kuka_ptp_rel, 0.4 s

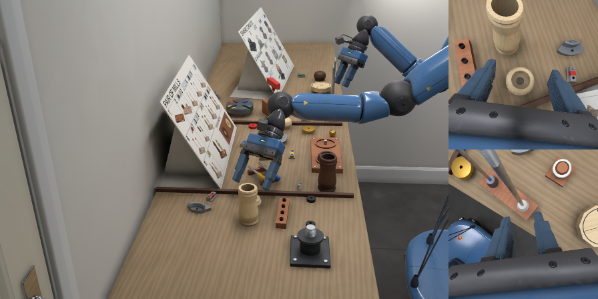R joints 14 13 116 28 -111 134, 533 -226 903, 34 37 -87, 73 -68 0, 34. L joints 16 48 48 -38 -70 -121, 722 533 888, 24 67 -71, 94 -34 0, 80. Torso joints 604. Base. Camera 461 1768 1614, 23 -86 -45, -97 -24 -4

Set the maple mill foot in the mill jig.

R: PTP_REL {A1 -0.09, A2 0.03, A3 -0.08, A4 -0.08, A5 0.04, A6 0.03}
L: PTP_REL {A1 0.32, A2 1.20, A3 -2.41, A4 -0.13, A5 1.13, A6 0.50}
